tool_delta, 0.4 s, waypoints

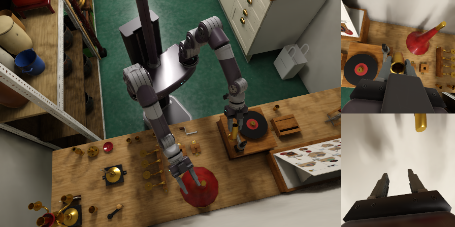R 44 905 50, 47 34 -82, 85 8 52, 52. L 270 941 326, 7 83 -56, -99 -2 -16, 37. Base. Camera 1289, -5 92 40, 100 5 0

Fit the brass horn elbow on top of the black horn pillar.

R500500500 L537448491506510497490 B500500500
